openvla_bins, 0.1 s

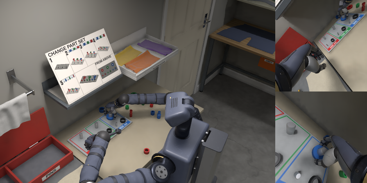R -190 172 2044, -4 79 62, -81 -38 44, 52, tips 16 13 125, 24 81 125, 6 81 125, -10 43 56, -22 42 51. L -225 319 1593, -4 79 62, 58 52 -63, 21, tips 16 -29 124, 21 -65 125, 4 -64 125, -13 -65 122, -27 -67 109. Base. Camera 1431, 4 -79 -62

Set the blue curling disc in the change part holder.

128 128 128 128 128 128 144 128 127 128 128 130 128 128 130 128 128 128 128 128 128 128 128 128 128 128 128 128 55 128 128 128 128 128 128 128 128 128 128 128 128 128 128 128 128 128 128
